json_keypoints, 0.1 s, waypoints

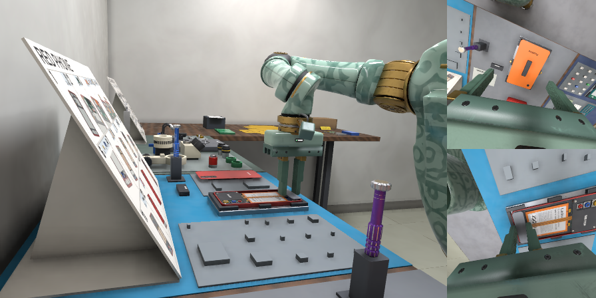R 418 -252 30, -1 0 -100, 99 -15 -1, 20. L 535 224 234, 0 0 -100, 0 100 0, 110. Base. Camera 807 268 221, -40 -90 -18, -91 40 5
{"right": {"points": [418.6, -251.3, 150.2, 398.1, -248.7, 30.3, 437.6, -254.5, 30.1]}, "left": {"points": [535.5, 224.3, 354.0, 535.2, 289.3, 234.0, 535.3, 159.3, 234.0]}, "base": [0.0, 0.0, 0.000]}

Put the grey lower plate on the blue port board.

{"right": {"points": [417.8, -251.8, 149.5, 399.4, -249.1, 29.5, 436.4, -254.2, 29.5]}, "left": {"points": [535.6, 224.2, 354.1, 535.4, 289.2, 234.2, 535.5, 159.2, 234.1]}, "base": [0.1, 0.7, 0.000]}
